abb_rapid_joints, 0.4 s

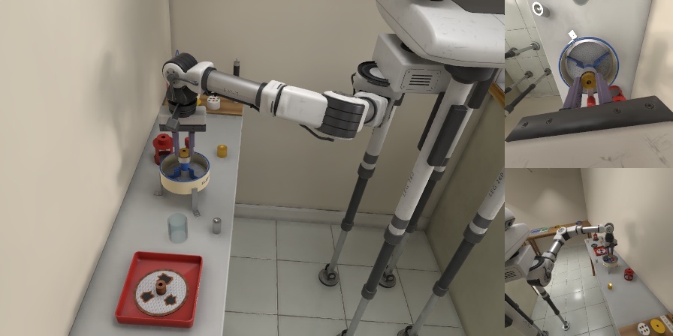R joints -61 112 90 90 68 90 -121, 763 131 163, 0 -1 -100, 100 4 0, 25. Torso joints 577. Camera 684 981 801, -9 -77 -63, -100 6 7
MoveAbsJ [-61.4,111.8,89.6,90.0,68.0,90.0,-121.2], vmax, fine, tool0;
g_MoveTo 25.1;
Set_torso [576.8];

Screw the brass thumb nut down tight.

MoveAbsJ [-61.3,109.1,87.0,90.1,70.5,92.6,-91.6], vmax, fine, tool0;
g_MoveTo 16.0;
